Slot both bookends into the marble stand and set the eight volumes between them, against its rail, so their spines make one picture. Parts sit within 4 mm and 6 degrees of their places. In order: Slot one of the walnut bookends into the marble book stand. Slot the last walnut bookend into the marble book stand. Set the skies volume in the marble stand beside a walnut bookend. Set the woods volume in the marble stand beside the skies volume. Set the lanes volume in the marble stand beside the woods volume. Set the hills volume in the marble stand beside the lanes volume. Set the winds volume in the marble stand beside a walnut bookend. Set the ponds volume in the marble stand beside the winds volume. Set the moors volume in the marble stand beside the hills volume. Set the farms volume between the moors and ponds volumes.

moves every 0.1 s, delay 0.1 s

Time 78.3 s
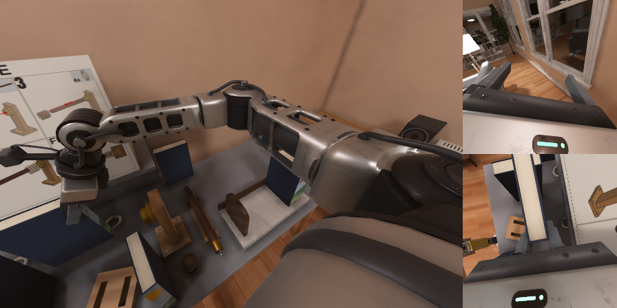C540 R413577295453585477443491582028e507531332 L359552151401507487491543590110e439604196 E460540

R500443500
R500446500
R499453499
R500465500
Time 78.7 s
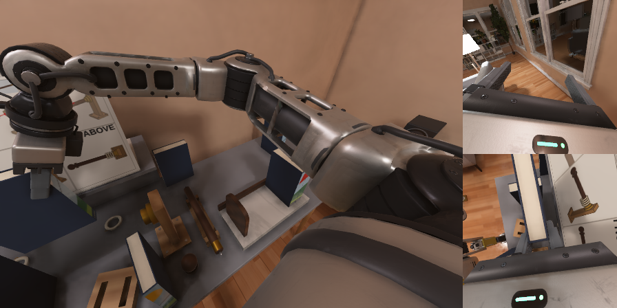C540 R413555295453585476443491582028e506521330 L359552151401507487491543590110e439604196 E460540

R500481500
hold
R500498500
hold
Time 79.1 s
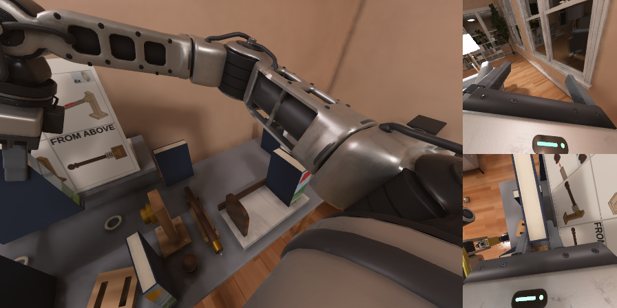C540 R413548295453585477443491582028e506518329 L359552151401507487491543590110e439604196 E460540

B499500499
B493500490
B482500474
R502498500500500502500 L501499500 B469501456
B460502443
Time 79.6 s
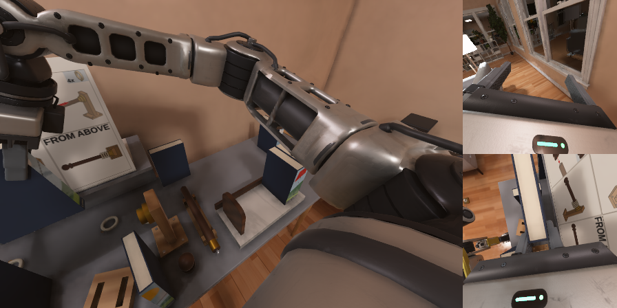C540 R413548295453585477444491582028e510518328 L359553151401507487491543590110e441604196 E460540

B456503436
R501498499 L500500500 B456503436
B461502443
B470501456
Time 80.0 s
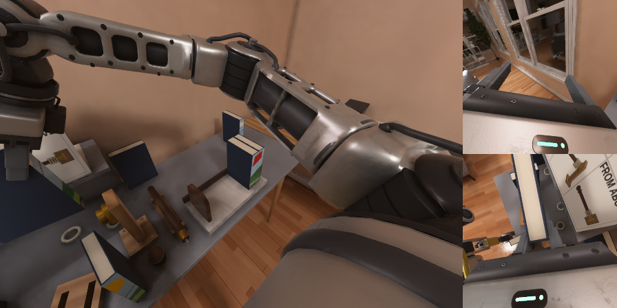C540 R413548295452585477444490582028e509519329 L359552151401507487491543590110e440604197 E460540

L500501500 B482501473
R497500500
L499501499
R498499500
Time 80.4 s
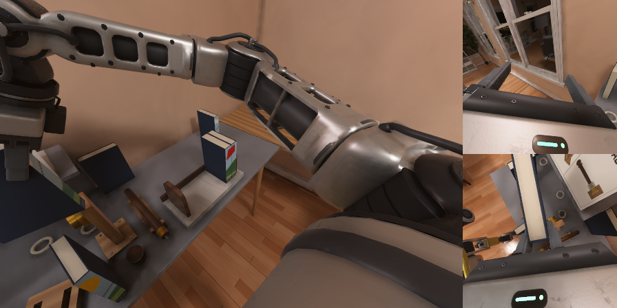C540 R413548295452585477443490582028e505519330 L359552151401507487491543590110e439604197 E460540

R500498500499500501500
hold
hold
hold
